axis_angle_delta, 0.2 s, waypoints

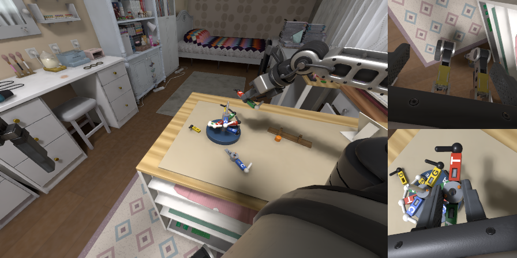R 390 -484 185, 64 -4 -77, -5 -100 0, 26. L 378 142 228, 0 0 -100, 0 -100 0, 110. Base. Head -34 41. Camera 109 -48 442, 62 -43 -66, -57 -82 0

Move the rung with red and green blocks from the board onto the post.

right position: -0.2 2.6 1.6; rotation: 0.06 -0.04 1.00 7.0; gripper: 2.0
base: 0.0 0.0 0.0
head: 0.1 0.0
